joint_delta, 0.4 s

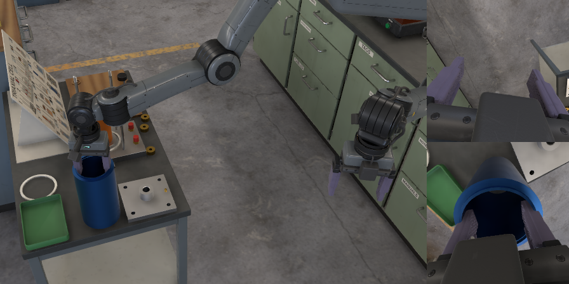R joints 17 22 56 57 21 -84 93, 302 -707 201, 0 0 -100, -13 99 0, 66. L joints 24 -12 -38 89 13 -115 28, 460 -54 393, 0 0 -100, 0 -100 0, 94. Torso joints 646. Base. Camera 1231 -309 1191, -74 -6 -67, -11 99 4

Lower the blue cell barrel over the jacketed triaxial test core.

R500504499501488497512504 L500498500495500506500500 T507 B500500500
